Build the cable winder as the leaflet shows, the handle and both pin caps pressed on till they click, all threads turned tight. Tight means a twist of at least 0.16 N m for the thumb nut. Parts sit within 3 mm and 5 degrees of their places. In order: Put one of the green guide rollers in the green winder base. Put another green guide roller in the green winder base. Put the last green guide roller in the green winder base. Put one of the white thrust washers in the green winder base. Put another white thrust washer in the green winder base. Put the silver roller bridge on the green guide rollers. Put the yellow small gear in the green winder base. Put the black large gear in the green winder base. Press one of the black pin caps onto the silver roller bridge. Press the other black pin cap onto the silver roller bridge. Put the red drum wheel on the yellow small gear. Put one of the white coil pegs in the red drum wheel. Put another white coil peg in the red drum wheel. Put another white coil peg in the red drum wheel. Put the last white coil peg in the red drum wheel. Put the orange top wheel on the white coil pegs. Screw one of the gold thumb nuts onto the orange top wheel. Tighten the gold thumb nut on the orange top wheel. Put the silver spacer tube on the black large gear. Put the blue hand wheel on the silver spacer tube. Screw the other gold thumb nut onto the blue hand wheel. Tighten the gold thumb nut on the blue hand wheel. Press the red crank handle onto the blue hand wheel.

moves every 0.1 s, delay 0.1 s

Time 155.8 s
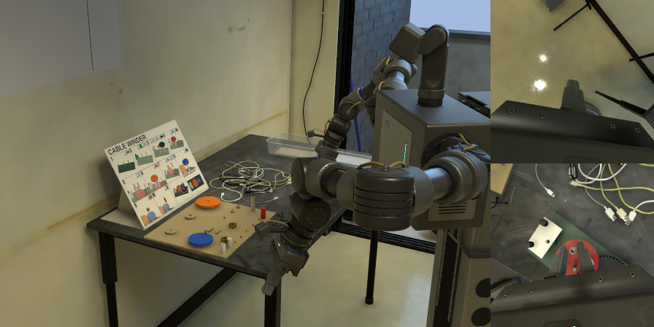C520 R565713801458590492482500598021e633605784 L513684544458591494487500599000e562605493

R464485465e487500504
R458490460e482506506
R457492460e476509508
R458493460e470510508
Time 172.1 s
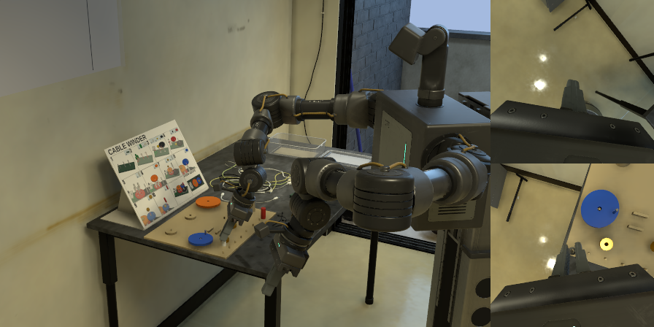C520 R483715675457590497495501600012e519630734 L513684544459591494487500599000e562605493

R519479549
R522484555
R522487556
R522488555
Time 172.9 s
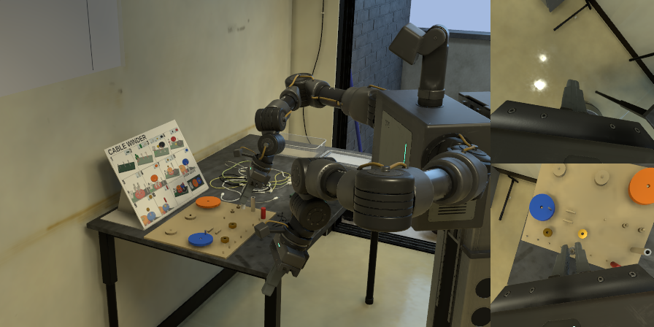C520 R499702718457590497495501600012e553622774 L513684544458591494487500599000e562605493

R527490554
R529492553
R532493552
R535495550
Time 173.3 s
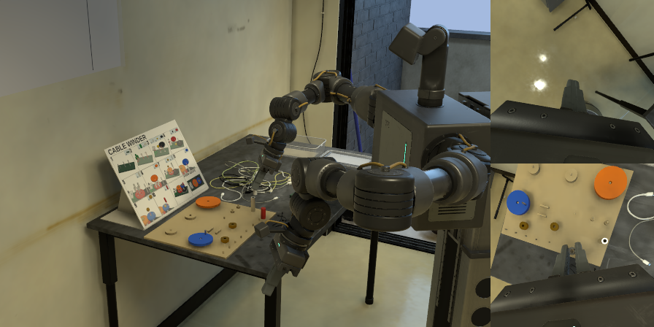C520 R510698739457590497495501600012e579621786 L513684544458591494487500599000e562605493

R537496549
R538497547e570504506
R540498545e569507501
R542500544e566507496
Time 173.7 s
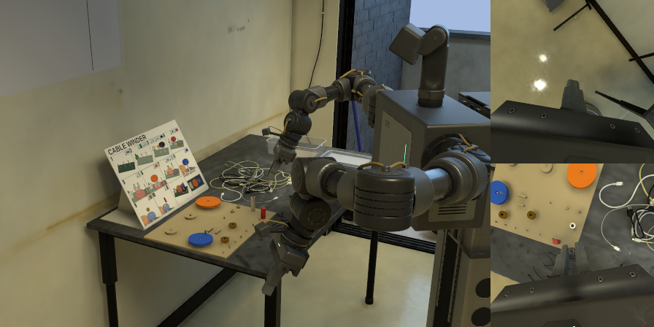C520 R523697756457590497495501600012e600622789 L513684544458591494487500599000e562605493

R544501543e564505492
R546503541e561505488
R547504539
R548505537
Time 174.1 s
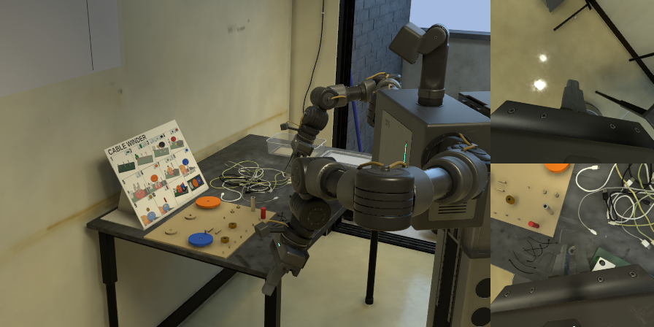C520 R542698774457590497495501600012e631625785 L513683544458591494487500599000e561605493

R549506536
R549505535e544501481
R550505535e541500480
R550506535e535500481
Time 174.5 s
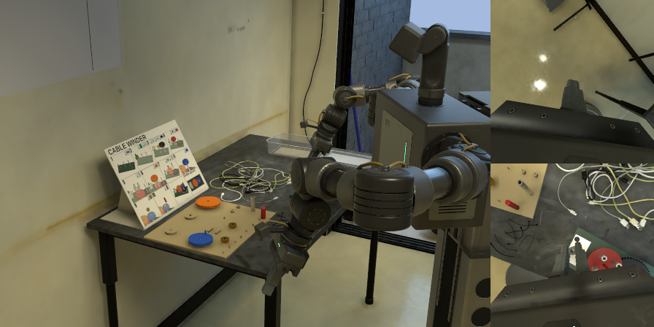C520 R561700788457590497495501600012e649625778 L513684544459591494487500599000e562605493

R548507535e528496483
R546512533e522500486
R539517528
R527520520
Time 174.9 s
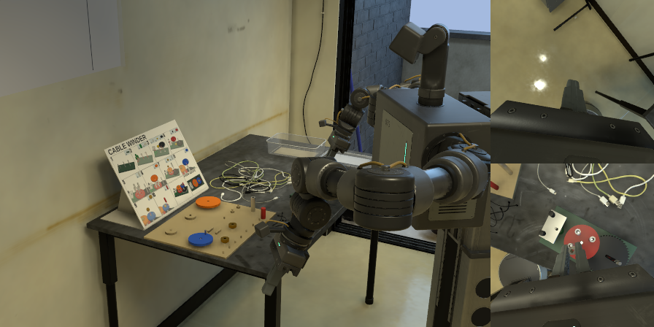C520 R579705801457590496495501600012e659624772 L513684544459591494487500599000e562605493

R514518511
R505515504
R501509500
hold
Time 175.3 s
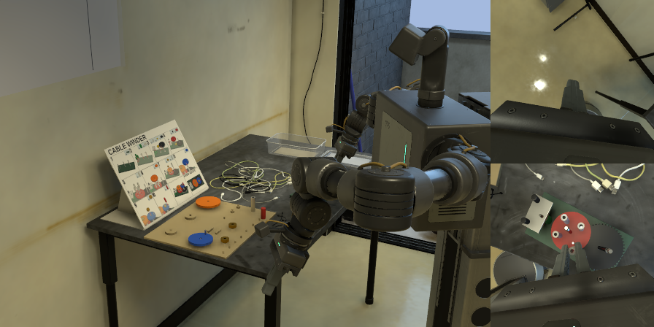C520 R582710804457590497495501600012e659626772 L513683544458591494487500599000e562605493

hold
R500500500
hold
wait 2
R497500500
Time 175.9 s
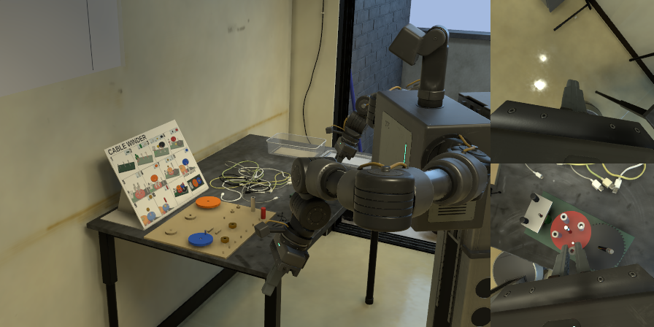C520 R582711804457590497495501600012e659627772 L513684544458591494487500599000e562605493

R494501500
R491501500
R492502500
R495503500
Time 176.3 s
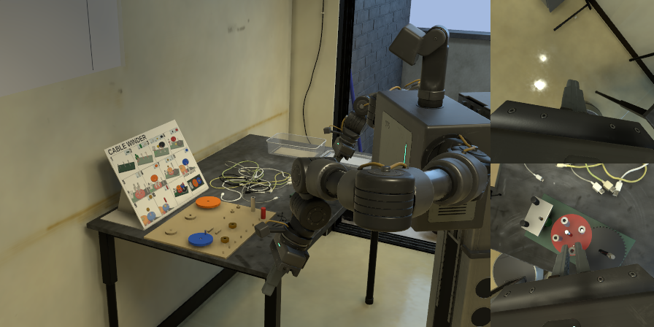C520 R580711804457590497495501600012e658627773 L513684544458591494487500599000e562605493

R498505500
R500507500
R500509500
R500511500
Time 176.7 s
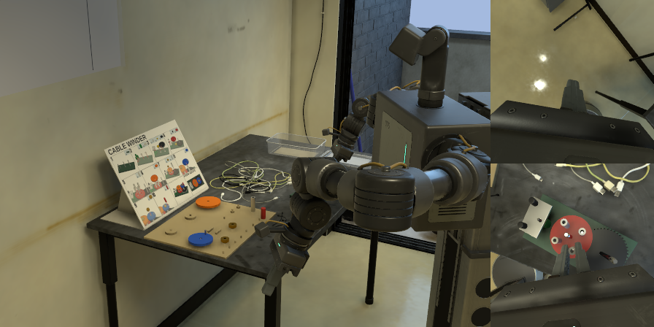C520 R579714804457590497495501600012e656628774 L513684544458591494487500599000e562605493

R500511500
R500508500
R500503500
hold
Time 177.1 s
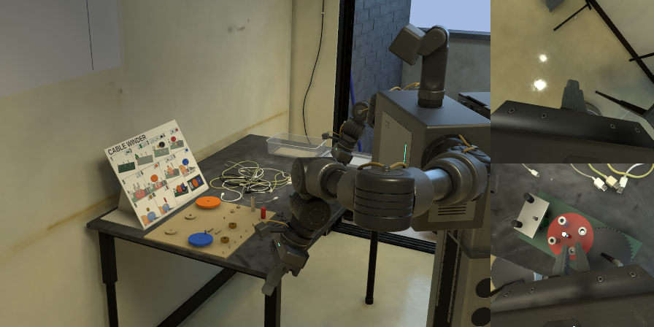C520 R579717804457590497495501600012e656630774 L513684544458591494487500599000e562605493

hold
hold
R500501500500500500510
R500501500500500500508
hold
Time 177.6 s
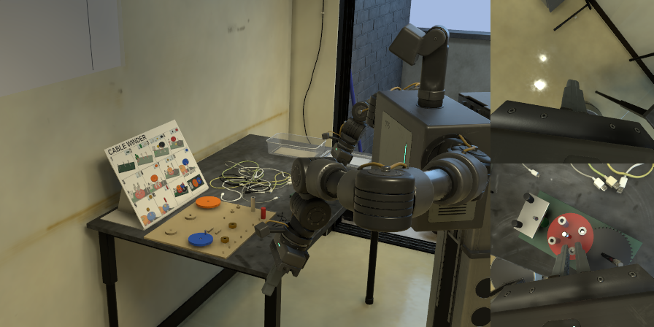C520 R579717804457590497495501600015e656630774 L513684544458591494487500599000e562605493

R500500500
R500498500
R500493500e501499499
R499486499e502496499
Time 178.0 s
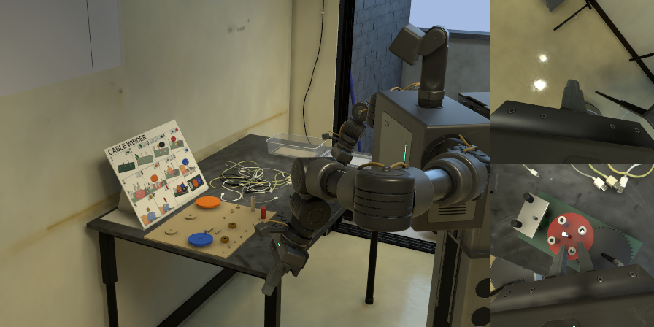C520 R579717804457590497495501600020e656630774 L513684544458591494487500599000e562605493

R495475498e501489501
R488469496500501500540e499485502
R471473491500503500540e487490510
R454485486500504500540e474499516
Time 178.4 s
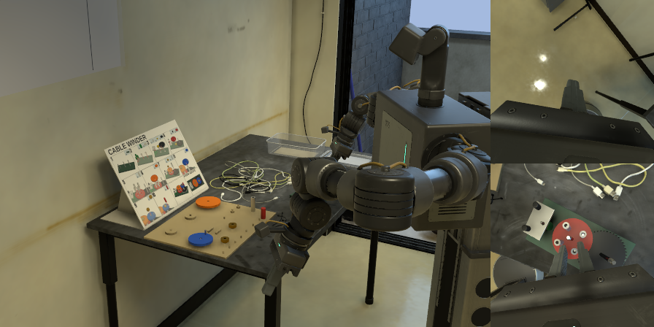C520 R577709803457590497495501600020e656627774 L513684544458591494487500599000e562605493

R444495483500504500540e466506519
R442499482500504500540e460507520
R443501482500504500540e455507520
R443501481500504500540e452503519
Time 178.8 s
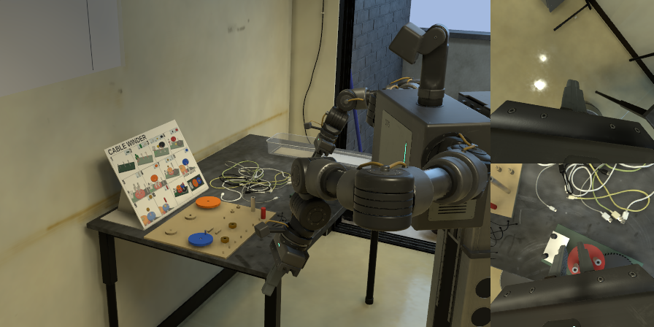C520 R558705797457590499501501600020e645627780 L513684544459591494487500599000e562605493

R444502482501505500540e449502517
R442502482501505500540
R443502482500504500540
R444502482500504500500
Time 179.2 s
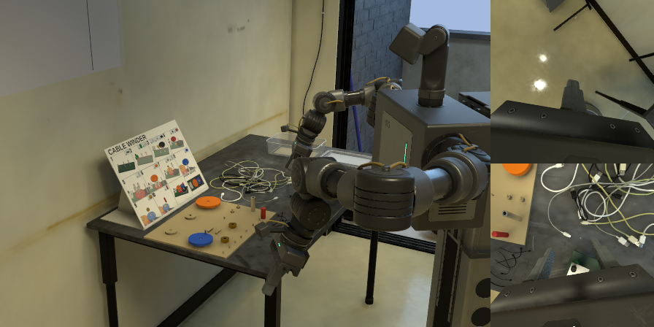C520 R533706789458591503508500600085e619627788 L513684544458591494487500599000e562605493

R443502481500504500500
R444502481500504500500
R444503482500503500500
R444504482501503500500
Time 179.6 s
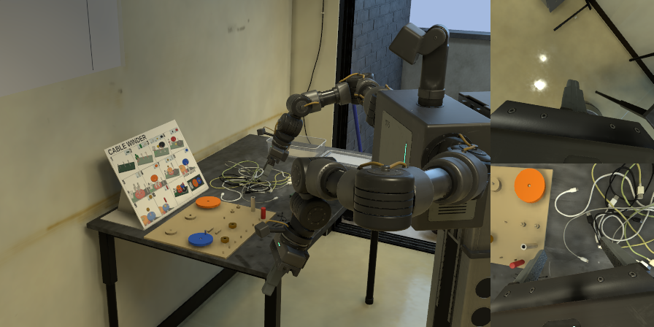C520 R511707781458591505513501599103e594623789 L513684544458591494487500599000e562605493

R444505482501504500500
R444506482500505501500e436493484
R444508482500505501500e438495479
R445511483500506501500e439497475
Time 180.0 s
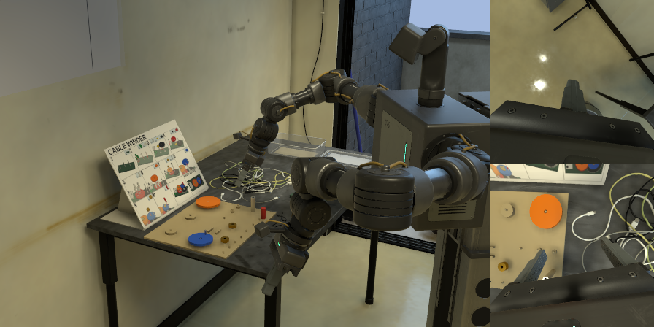C520 R492709775459591507518500598103e576621785 L513684544458591494487500599000e562605493

R448515483501505500500e442503471
R452518485501505500500e448507470
R463520488e458509473
R476519492500502500500
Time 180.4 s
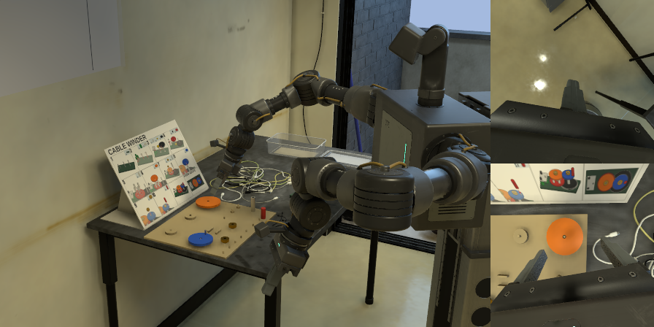C520 R471715768459591510524500597103e553622774 L513684544458591494487500599000e562605493

R489514497
R497509500500501501500
R500505501
hold
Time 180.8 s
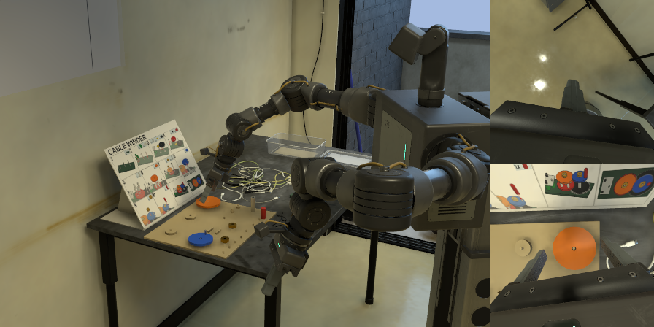C520 R465721766459591511527500596103e545625768 L513684544458591494487500599000e562605493

hold
hold
hold
hold
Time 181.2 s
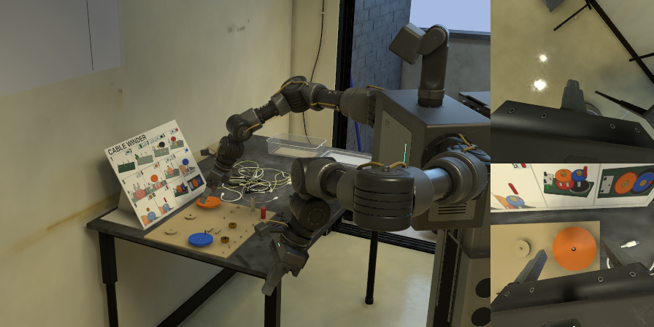C520 R465721766459590511527500596103e545625768 L513684544458591494487500599000e562605493

R501505500
R501510500
R501514500
R500512500
R500509500
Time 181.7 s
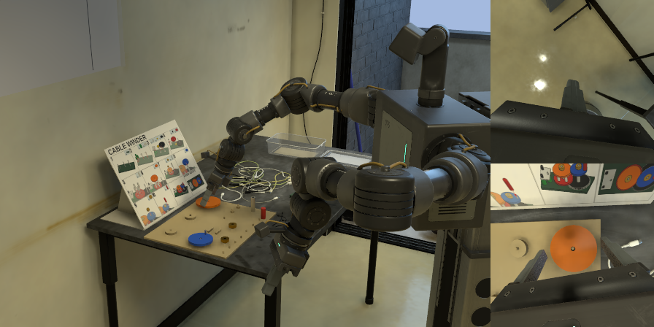C520 R465725766459590511527500596103e544628767 L513684544458591494487500599000e562605493

R500505500
hold
hold
hold
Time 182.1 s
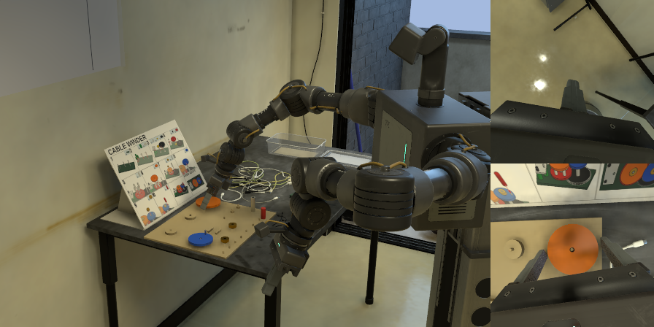C520 R465727766459590511527500596103e544628767 L513684544458591494487500599000e562605493

R500500500499500500460
R500500500499500500460
R500499500500500500460
hold
R500499500500500500460
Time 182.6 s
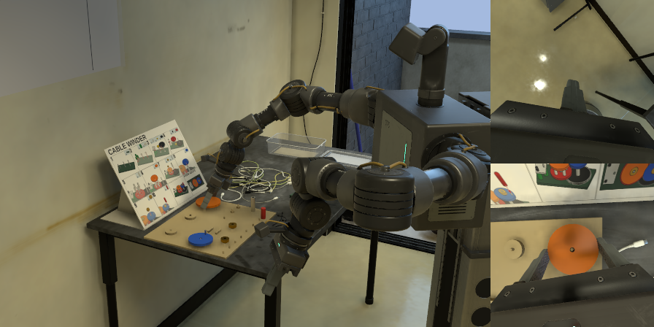C520 R465727766459590511527500596090e544628767 L513684544458591494487500599000e562605493

R500500500500500500490
R500497500500500500490
R500491500500500500490
R505482501500502500500
R513474504500504500500
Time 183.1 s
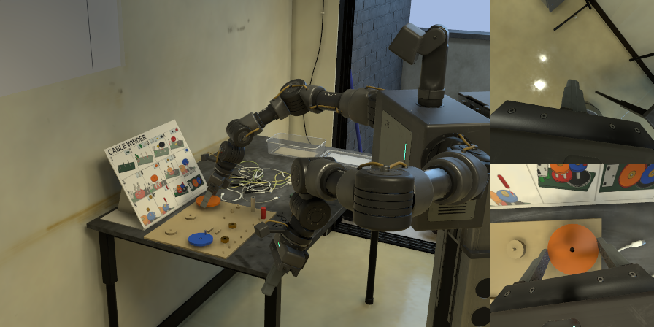C520 R465725766459591511527501596090e544628767 L513684544458591494487500599000e562605493

R526471509500507500500
R539473513500510500500
R550478517500513500500
R555483519500515499500
